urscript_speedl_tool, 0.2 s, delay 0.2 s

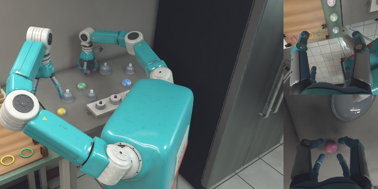R -216 997 1652, 1 100 0, -13 1 -99, 51, tips 0 -32 123, 33 0 123, 0 33 123, -33 0 123. L -292 722 1021, 0 100 0, 33 0 94, 126, tips 0 73 123, 73 0 123, 0 -73 123, -73 0 123. Base. Camera 1023, 5 57 82, 100 -10 0

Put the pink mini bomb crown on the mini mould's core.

speedl(in_tool([0.001, -0.001, 0.009, 0.00, 0.00, 0.00]), a=5) # right
rq_move(181) # right
set_thumb([0.000, 0.015, 0.000]) # right
set_index([-0.019, 0.000, 0.000]) # right
set_middle([0.000, -0.014, 0.000]) # right
set_ring([0.014, 0.000, 0.000]) # right
speedl(in_tool([0.000, 0.000, 0.000, 0.00, 0.00, 0.00]), a=5) # left
rq_move(0) # left
set_thumb([0.000, 0.000, 0.000]) # left
set_index([0.000, 0.000, 0.000]) # left
set_middle([0.000, 0.000, 0.000]) # left
set_ring([0.000, 0.000, 0.000]) # left
set_base([0.000, 0.000, 0.00])
